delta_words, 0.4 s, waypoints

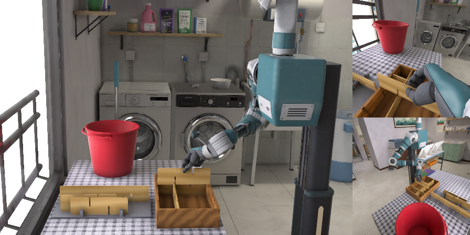R 51 623 1748, -53 85 1, -15 -10 98, 0, tips 17 42 122, 21 56 124, 4 55 122, -10 38 59, -21 37 55. Base. Camera 1502, 1 23 97, 100 -2 0

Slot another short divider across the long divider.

R down 18 tipaway 0t502517492i499491497m500493497r500500500l501500500 B500500500
